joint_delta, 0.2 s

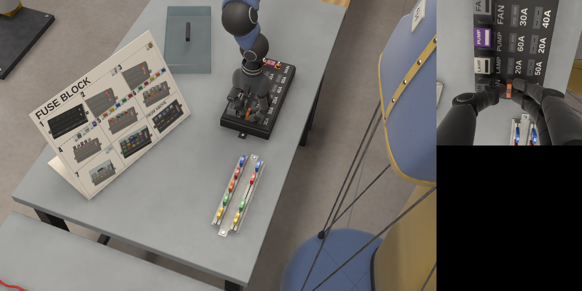R joints 80 47 -120 128 -63 -28 0, 466 -238 70, 0 0 -100, -97 25 0, 10, tips 0 -17 176, 15 16 178, -15 15 178. Torso joints 943. Base. Camera 462 738 1251, 6 -58 -81, -99 -10 0

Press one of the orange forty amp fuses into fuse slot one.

R507502503507493505507501m500500500 B500500500
